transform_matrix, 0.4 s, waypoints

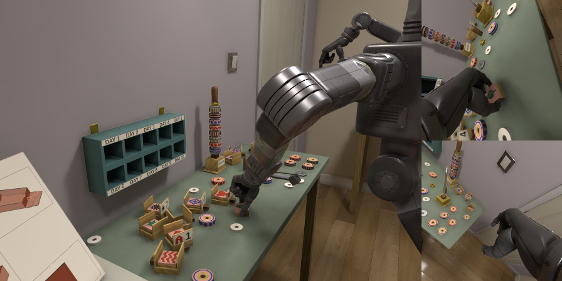R 420 -322 404, 0 0 -100, 87 50 0, 35, tips 15 13 124, 15 81 126, 6 43 74, -10 40 66, -22 39 59. L 281 370 21, 20 23 -95, -76 65 0, 24, tips 15 -20 124, 15 -74 125, 6 -44 71, -10 -40 63, -21 -39 57. Base. Camera -317 993 499, 73 -61 -29, -64 -77 -1
right matrix: -0.498 0.867 -0.003 0.420 0.867 0.498 -0.002 -0.322 0.000 -0.004 -1.000 0.404; gripper: 0.035; thumb: 0.015 0.013 0.124; index: 0.015 0.081 0.126; middle: 0.006 0.043 0.074; ring: -0.010 0.040 0.066; little: -0.022 0.039 0.059
left matrix: -0.622 -0.756 0.204 0.281 -0.720 0.654 0.232 0.370 -0.309 -0.002 -0.951 0.021; gripper: 0.024; thumb: 0.015 -0.020 0.124; index: 0.015 -0.074 0.125; middle: 0.006 -0.044 0.071; ring: -0.010 -0.040 0.063; little: -0.021 -0.039 0.057
base: 0.000 0.000 0.000

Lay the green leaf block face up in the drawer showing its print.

right matrix: -0.498 0.867 -0.005 0.420 0.867 0.498 -0.001 -0.322 0.002 -0.004 -1.000 0.404; thumb: 0.014 0.012 0.124; middle: 0.006 0.044 0.073; ring: -0.010 0.040 0.065; little: -0.021 0.039 0.059
left matrix: -0.576 -0.795 0.190 0.288 -0.757 0.606 0.244 0.392 -0.309 -0.004 -0.951 0.072; gripper: 0.009; thumb: 0.016 -0.033 0.121; index: 0.017 -0.060 0.123; middle: 0.006 -0.044 0.066; ring: -0.010 -0.040 0.059; little: -0.021 -0.039 0.054
